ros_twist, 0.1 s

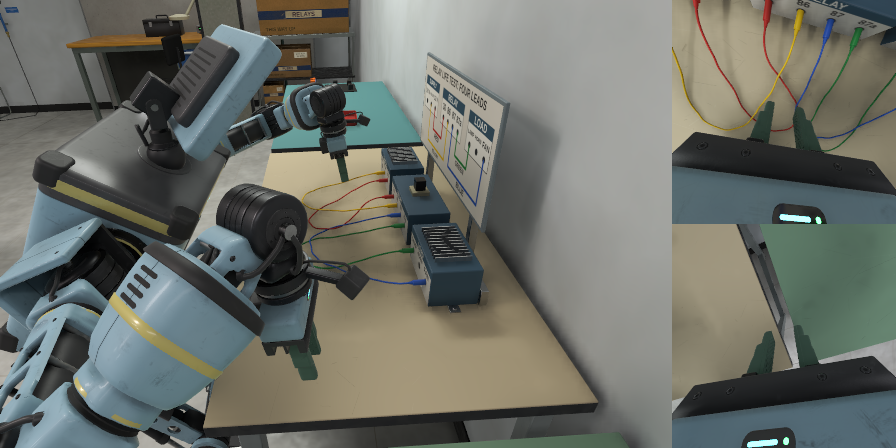R 410 -391 1053, 17 -2 -99, -11 -99 0, 28. L 493 281 999, 18 0 -98, 0 -100 0, 28. Base. Camera 442 -736 1467, 2 85 -53, 100 -4 -3

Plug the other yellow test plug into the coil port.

finished: true
